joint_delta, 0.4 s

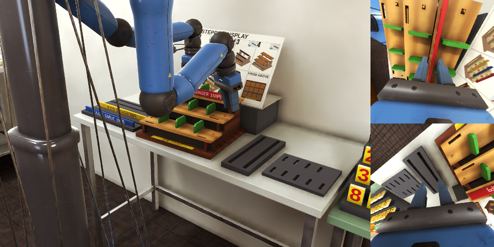R joints 10 -6 121 -5 -103 19, 425 -293 212, 20 -12 -97, 50 86 0, 31. L joints -26 42 53 0 -94 -69, 609 -44 208, 0 0 -100, 100 -9 0, 26. Torso joints 845. Base. Camera -677 -716 636, 81 44 -39, 48 -88 0

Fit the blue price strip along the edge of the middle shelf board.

L565402678499416428500 B500500500
